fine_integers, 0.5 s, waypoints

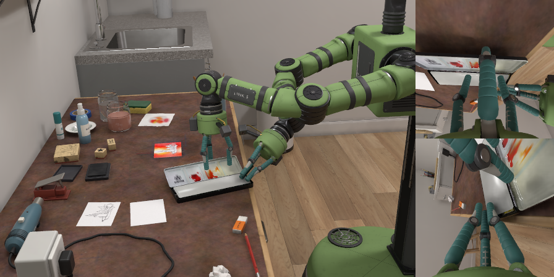R 536 298 34, 66 60 -44, 42 -79 -45, 11. L 615 233 46, -4 15 -99, -67 -74 -9, 66. Camera 654 1525 683, -1 -92 -40, -100 3 -4
53624,29808,3402,-22300,-2415,-11284,1078,61515,23342,4584,-28120,10765,1312,6641

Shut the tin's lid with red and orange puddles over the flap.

53644,29793,2934,-22405,-2410,-11213,1115,60856,25648,8249,-27299,10431,1809,6606
